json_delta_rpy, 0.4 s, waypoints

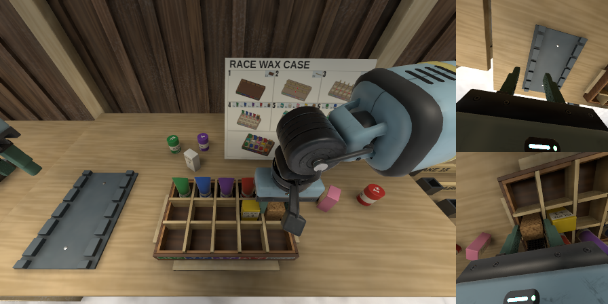R 377 -107 62, 0 0 -100, 0 100 0, 47. L 424 439 147, 0 -1 -100, 0 -100 1, 48. Base. Head 0 47. Camera 215 0 422, 68 0 -73, 0 -100 0

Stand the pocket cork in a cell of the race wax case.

{"right": {"position": {"x": 1.4, "y": 0.0, "z": 2.4}, "rotation": {"roll": 0.1, "pitch": 0.0, "yaw": 0.0}}, "left": {"position": {"x": 0.0, "y": 0.0, "z": -0.1}}}
